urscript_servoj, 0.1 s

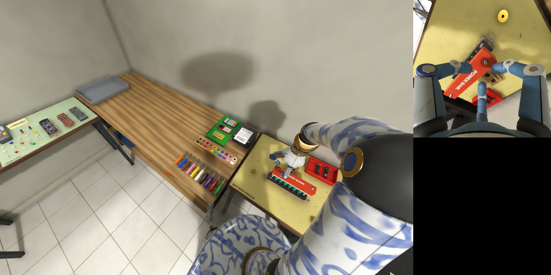R joints -28 19 -18 115 6 47 -3, 453 86 912, 1 -2 -100, 98 18 0, 39, tips 0 -28 133, 23 14 133, -24 14 132. Torso joints 485. Base. Camera 1 197 1505, 51 38 -77, 59 -81 0
servoj([-0.4895, 0.3263, -0.3087, 1.9999, 0.1090, 0.8282, -0.0590])
rq_move(185)
set_thumb([0.000, -0.028, 0.133])
set_index([0.023, 0.014, 0.133])
set_middle([-0.024, 0.014, 0.132])
set_torso([0.485])
set_base([0.000, 0.000, 0.0000])

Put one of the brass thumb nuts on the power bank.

servoj([-0.5513, 0.3487, -0.2465, 1.9745, 0.1012, 0.8298, -0.0619])
rq_move(191)
set_thumb([0.000, -0.029, 0.134])
set_index([0.021, 0.012, 0.132])
set_middle([-0.021, 0.012, 0.132])
set_base([0.000, 0.000, 0.0002])
